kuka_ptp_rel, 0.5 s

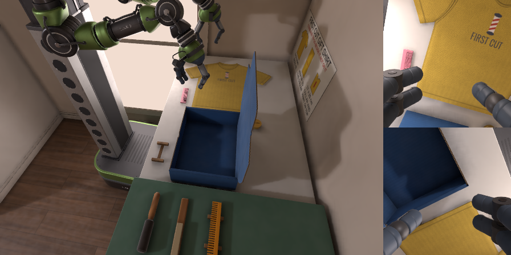R joints -14 -5 113 -21 -73 -148, 481 -160 243, 0 0 -100, -95 31 0, 50, tips 0 -34 146, 12 33 146, -12 33 146. L joints -18 -4 112 -23 -75 -144, 480 135 245, 0 0 -100, 95 31 0, 50, tips 0 34 145, 12 -33 147, -12 -33 147. Torso joints 834. Base. Camera 643 -765 730, -17 62 -76, 97 25 -2

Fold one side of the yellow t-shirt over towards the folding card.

R: PTP_REL {A1 0.14, A2 -0.04, A3 0.03, A4 0.11, A5 0.07, A6 -0.10}
R: GRIP(50.1)
L: PTP_REL {A1 -0.14, A2 0.04, A3 -0.02, A4 -0.11, A5 -0.07, A6 0.10}
L: GRIP(49.5)
SET_base({forward -7.5, left 18.8, turn_left 0.85})
